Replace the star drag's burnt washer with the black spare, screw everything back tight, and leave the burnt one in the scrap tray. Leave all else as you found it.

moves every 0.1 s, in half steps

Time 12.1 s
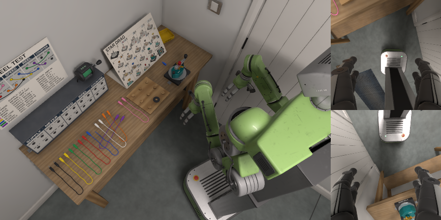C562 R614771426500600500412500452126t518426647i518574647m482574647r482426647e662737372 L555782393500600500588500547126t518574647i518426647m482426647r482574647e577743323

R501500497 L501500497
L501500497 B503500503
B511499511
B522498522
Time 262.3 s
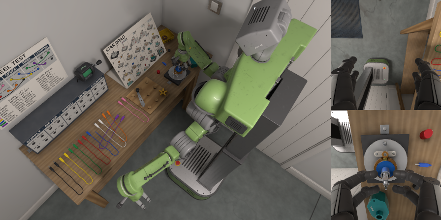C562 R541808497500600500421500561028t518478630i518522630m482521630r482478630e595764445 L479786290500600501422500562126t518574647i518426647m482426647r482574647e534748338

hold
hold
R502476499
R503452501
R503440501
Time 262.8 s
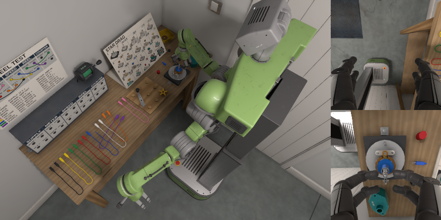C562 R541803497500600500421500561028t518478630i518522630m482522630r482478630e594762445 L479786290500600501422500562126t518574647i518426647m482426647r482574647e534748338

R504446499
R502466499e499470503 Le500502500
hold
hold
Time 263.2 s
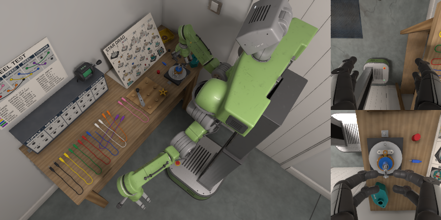C562 R541795496500600500421500561028t518478630i518522630m482522630r482478630e594757446 L479786290500600501422500562126t518574647i518426647m482426647r482574647e534748338

hold
Rm500501501r500500501
Rt500494506i500506506m500506506r500494506
Rt500480514i500522515m500522515r500478515
Rt500461517i500540517m500540517r500460517
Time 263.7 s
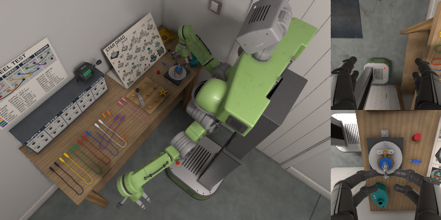C562 R541796497500600500421500561041t518471637i518529637m482529637r482471637e594757446 L479786290500600501422500562126t518574647i518426647m482426647r482574647e534748338

Rt500459511i500544510m500544510r500456510
Rt500472503m500531502r500469502
Rt500484498i500515498m500515498r500485498
hold
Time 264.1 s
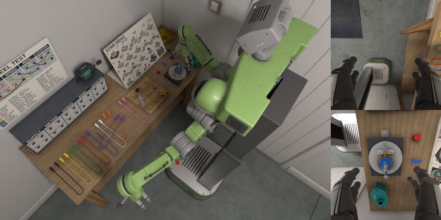C562 R541796497500600500421500561126t518430648i518572647m482572647r482428647e594757446 L479786290500600501422500562126t518574647i518426647m482426647r482574647e534748338

hold
R517498511500498500500t500504500i500498500m500498500r500502500
R532500524500496500500t500512500i500492500m500492500r500508500
R548502538500492500500t500512500i500488500m500488500r500511500
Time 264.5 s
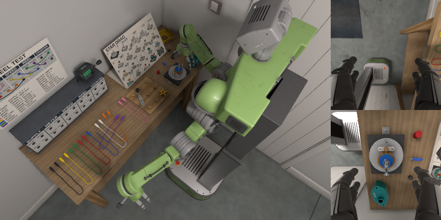C562 R543795498500600500420500560126t518429647i518572647m482572647r482428647e595757446 L479786290500600501422500562126t518574647i518426647m482426647r482574647e534748338

R557504545500486500500t500510499i500489499m500489499r500511499
R566508552500482500500t500506499i500489499m500490499r500510499
R570514557500480500500t500505500i500489500m500489500r500511500
R567518554500480500500t500504500i500494500m500495500r500505500
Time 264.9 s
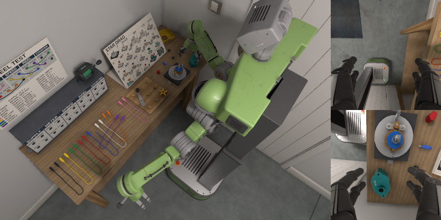C562 R555797508500600499414500551099t518442646i518557646m482558646r482442646e598757449 L479786290500600501422500562126t518574647i518426647m482426647r482574647e534748338

R560520546502482499500t500505500i500494500m500494500r500505500
R547526536502488499500t500503500i500498500m500499500r500501500
R536532527502492499500t500499500i500491500m500491500r500508500
R521532516500494500500t500499500i500499500m500498500r500502500
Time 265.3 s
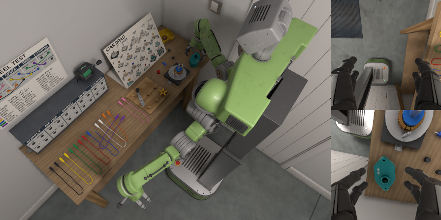C562 R566802517499600499409500541088t518447646i518551646m482552647r482447647e600758451 L479786290500600501422500562126t518574647i518426647m482426647r482574647e534748338

R510530505t500502500i500499500
R504516500t500507500i500495500m500494500r500507500
Rt500504500i500501500m500501500r500499500
Ri500502500m500502500r500499500
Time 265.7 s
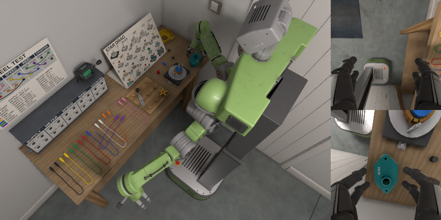C562 R568807519500600499408500539080t518450646i518546646m482546647r482453647e601760451 L479786290500600501422500562126t518574647i518426647m482426647r482574647e534748338

R502500499
R502502499
R502512499
R502524499
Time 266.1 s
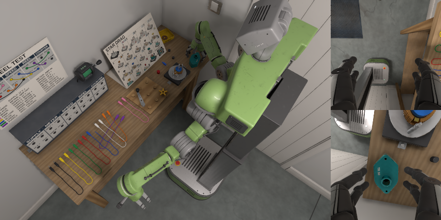C562 R568808519500600499408500539083t518450646i518550646m482550647r482450647e601760451 L479786290500600501422500562126t518574647i518426647m482426647r482574647e534748338

R500530500
R500530500
R502524499
R504518499
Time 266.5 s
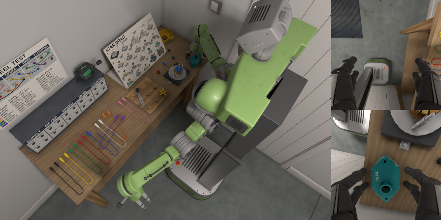C562 R568815519500600499408500539083t518450646i518550646m482550647r482450647e601762451 L479786290500600501422500562126t518574647i518426647m482426647r482574647e534748338

hold
R502502499
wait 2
Rt500503500i500497500m500497500r500503500
Rt500509500i500491500m500492500r500508500
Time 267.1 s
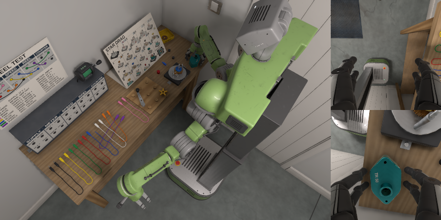C562 R568816519500600499408500540082t518451646i518549646m482550647r482451647e601763450 L479786290500600501422500562126t518574647i518426647m482426647r482574647e534748338

Rt500512500i500488500m500488500r500512500
Ri500488500m500488500r500512500
Rt500504500i500495500m500495500r500505500
Rt500499500i500499500m500499500r500501500
Rt500507499i500490499m500489499r500511499
Rt500514497i500480496m500479496r500521496
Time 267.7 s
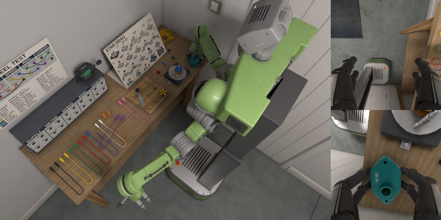C562 R568816519500600499408500540061t518461646i518539647m482539647r482461647e601763450 L479786290500600501422500562126t518574647i518426647m482426647r482574647e534748338

R502496499t500519496i500473494m500473494r500528494
R502486499
R502472499t500517497
R499456498m500474494r500526494
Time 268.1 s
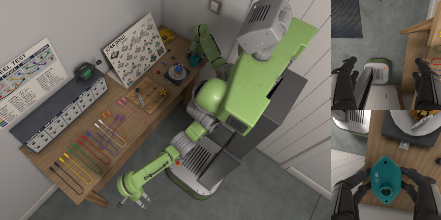C562 R568812519500600499408500540059t518462646i518538646m482539646r482462647e601762450 L479786290500600501422500562126t518574647i518426647m482426647r482574647e534748338

R496444495500504500500
R486434486500506500500
R478428476500508500500
R463422465500510500500
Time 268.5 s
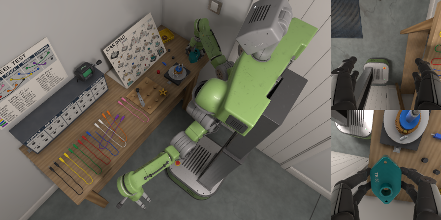C562 R564798515499600500410500544059t518462646i518538646m482539646r482462646e600758450 L479786290500600500422500562126t518574647i518426647m482426647r482574647e534748338

R450420452500514500500
R439426444500516500500
R434434437498516501500
R431448434498516501500
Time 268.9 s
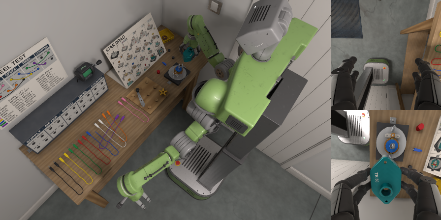C562 R551784503499600501416499554059t518462646i518538646m482539646r482462646e597751448 L479786290500600500422500562126t518574647i518426647m482426647r482574647e534748338

R431462434498514501500
R435482439498512501500
R444500446498510501500
R461526463498506501500
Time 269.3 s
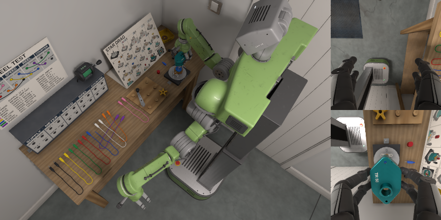C562 R538781491500600500420500561059t518462646i518538646m482539646r482462646e593746445 L479786290500600501422500562126t518574647i518426647m482426647r482574647e534748338

R480544480498504501500
R495548491
R501538497
R504530499
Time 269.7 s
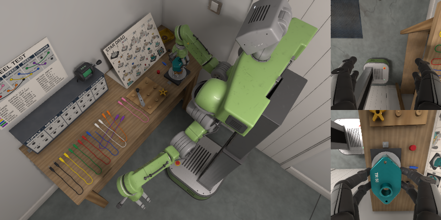C562 R536791490500600499421500562059t518462646i518538646m482539646r482462646e592754445 L479786290500600501422500562126t518574647i518426647m482426647r482574647e534748338

R503526501
R502524499
R503518501
Re515462488
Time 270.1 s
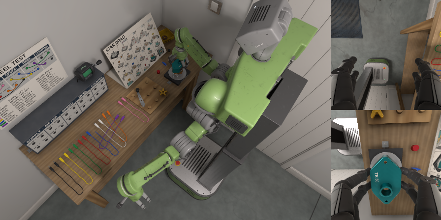C562 R536796490500600499421500562059t518462646i518538646m482539646r482462646e593758444 L479786290500600501422500562126t518574647i518426647m482426647r482574647e534748338

R504502499
hold
hold
R502512499501498502500
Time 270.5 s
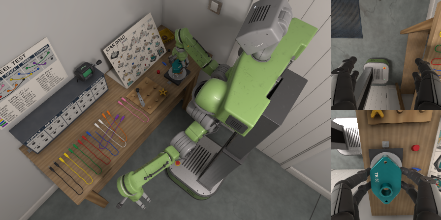C562 R536796489500600499421500561059t518462646i518538646m482539646r482462646e593758444 L479786290500600501422500562126t518574647i518426647m482426647r482574647e534748338

R502528499500498504500e509512495
R503534501
R503532501
R503526501
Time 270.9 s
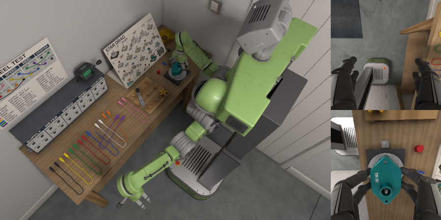C562 R536803490498600499421499561059t518462646i518538646m482539646r482462646e594761443 L479786290500600501422500562126t518574647i518426647m482426647r482574647e534748338

R504520499
hold
R502502499
hold
hold
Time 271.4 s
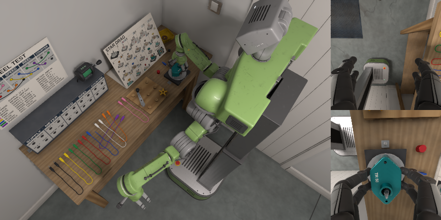C562 R536805489498600499421499561059t518462646i518538646m482539646r482462646e595762443 L479786290500600501422500562126t518574647i518426647m482426647r482574647e534748338

R502506499
R504514499
R504510499
R503502501
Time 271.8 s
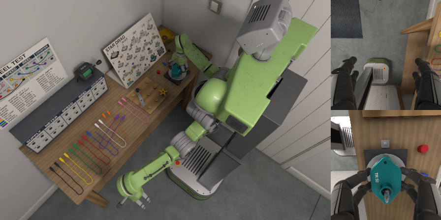C562 R536807489498600499421499561059t518463646i518538646m482539646r482462646e595763443 L479786290500600501422500562126t518574647i518426647m482426647r482574647e534748338

hold
hold
R502506499
R502514499t500513498i500480496m500480496r500520496
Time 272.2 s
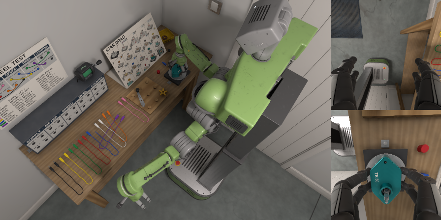C562 R536808489498600499421499561059t518463646i518538646m482539646r482462646e595763443 L479786290500600501422500562126t518574647i518426647m482426647r482574647e534748338

Rt500504499i500493499m500493499r500507499
Rt500499500i500501500m500501500r500499500
R504500499t500499500m500501500r500499500
Rt500498500i500502500m500502500r500499500
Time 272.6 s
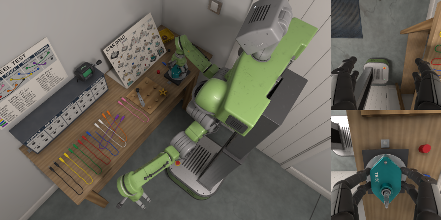C562 R536809489498600499421499561063t518461646i518540646m482541646r482460646e595764442 L479786290500600501422500562126t518574647i518426647m482426647r482574647e534748338

Rt500498500i500502500m500502500r500498500
Rt500494500i500505500m500505500r500494500
Rt500490500i500510500m500510500r500490500
Ri500508500m500508500r500492500
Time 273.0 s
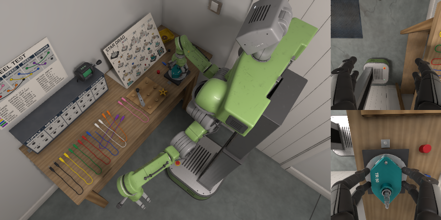C562 R536809489498600499421499561073t518455646i518545646m482545646r482455647e595764442 L479786290500600501422500562126t518574647i518426647m482426647r482574647e534748338

hold
Rm500501500
hold
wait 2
R502482499
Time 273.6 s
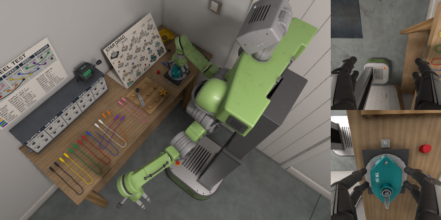C562 R536809489498600499421499561083t518450646i518549646m482550646r482450646e595764442 L479786290500600501422500562126t518574647i518426647m482426647r482574647e534748338

R503464501500498500500t500504500i500497500m500497500r500503500
R503446501500490500500t500510500i500491500m500491500r500509500
R501438504500476500500t500513500i500487500m500488500r500512500
R500436513500446500500i500488500m500488500r500512500
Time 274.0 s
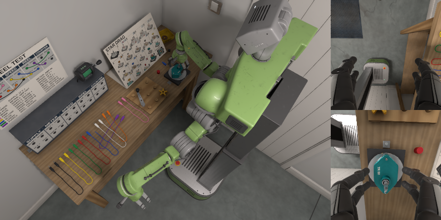C562 R536799490498600499416499554068t518459646i518542646m482543646r482457646e594760443 L479786290500600501422500562126t518574647i518426647m482426647r482574647e534748338

R498440522502418499500t500508500i500488500m500488500r500512500
R497452531502404499500t500510500i500488500m500488500r500512500
R495464538502400499500t500511500i500488500m500488500r500512500
R494476543503400501500t500511500i500489500m500488500r500511500
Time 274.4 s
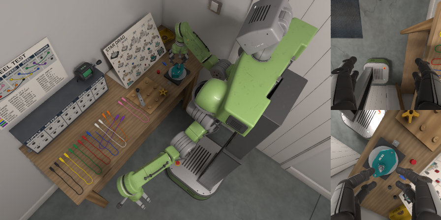C562 R535789496499600499400499492042t518471646i518528646m482529647r482471647e591750448 L479786290500600501422500562126t518574647i518426647m482426647r482574647e534748338

R494484543503400501500t500502500i500497499m500496499r500504499
R496492540503400501500t500507498i500489497m500489497r500512497
R496496540503400501500t500503500i500498500m500497500r500503500
R496500540503400501500t500504499i500494499m500494499r500506499
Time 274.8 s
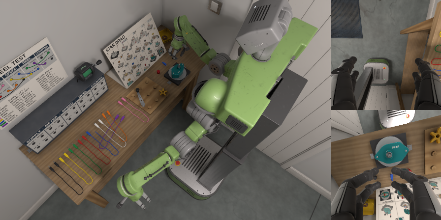C562 R533787505499600499431498427024t518478645i518519645m482519645r482481645e587744453 L479786290500600501422500562126t518574647i518426647m482426647r482574647e534748338

R495504538503402501500t500509498i500487496m500487496r500512496
R494506536503402501500t500499501i500501501m500501501r500500501
R494510536503400501500t500504500i500494499m500494499r500506499
R497512537503400501500t500496502i500509503m500509503r500491503
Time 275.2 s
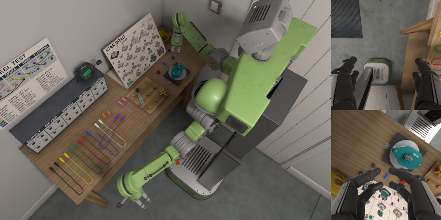C562 R531789513499600499497499400018t518481646i518515645m482515645r482486645e584740458 L479786290500600501422500562126t518574647i518426647m482426647r482574647e534748338

R496516536503402501500i500506502m500506502
R495518534503402501500
R497520531503400501500
R497522531503400501500
